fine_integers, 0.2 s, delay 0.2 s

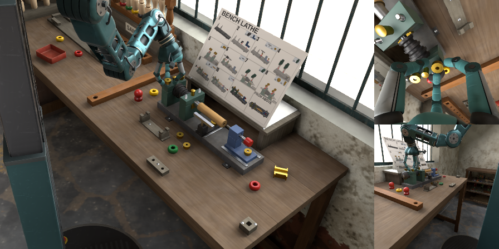R 405 306 148, 0 0 -100, -76 65 0, 36, tips 0 -26 152, 23 13 152, -22 13 152. Base. Camera -12 -1047 1093, 27 72 -64, 95 -30 7
40512,30564,14783,13146,-28516,20,3577,0,-2638,15204,2311,1335,15208,-2207,1274,15243,0,0,0

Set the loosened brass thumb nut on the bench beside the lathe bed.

40486,30717,14673,13157,-28523,21,3584,0,-2641,15199,2257,1336,15205,-2246,1281,15254,24,0,3
